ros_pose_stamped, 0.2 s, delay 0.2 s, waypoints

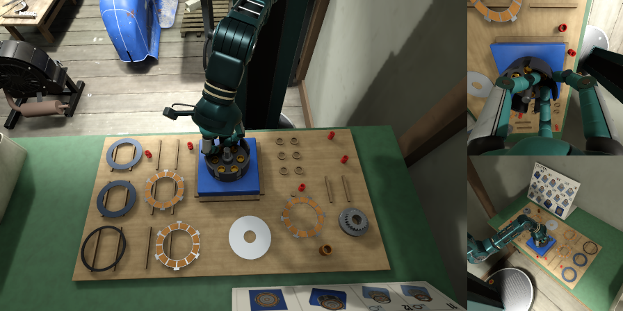R 423 -24 925, -3 -3 -100, -97 25 2, 23, tips 0 -18 152, 20 12 152, -16 9 152. Base. Camera 715 92 1450, -45 -12 -89, -24 97 -1
pose: {position: {x: 0.4228, y: -0.0238, z: 0.9254}, orientation: {x: 0.614, y: -0.789, z: 0.002, w: 0.020}}
gripper: {position: 0.0229}
thumb: {thumb_x: 0.0000, thumb_y: -0.0182, thumb_z: 0.1524}
index: {index_x: 0.0199, index_y: 0.0115, index_z: 0.1524}
middle: {middle_x: -0.0156, middle_y: 0.0090, middle_z: 0.1523}
base: {forward: 0.0000, left: 0.0000, turn_left: 0.000}

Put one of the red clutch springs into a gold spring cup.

pose: {position: {x: 0.4237, y: -0.0244, z: 0.9445}, orientation: {x: 0.614, y: -0.789, z: 0.002, w: 0.020}}
gripper: {position: 0.0311}
thumb: {thumb_x: 0.0000, thumb_y: -0.0233, thumb_z: 0.1524}
index: {index_x: 0.0224, index_y: 0.0127, index_z: 0.1524}
middle: {middle_x: -0.0197, middle_y: 0.0115, middle_z: 0.1527}
base: {forward: -0.0002, left: 0.0000, turn_left: 0.000}
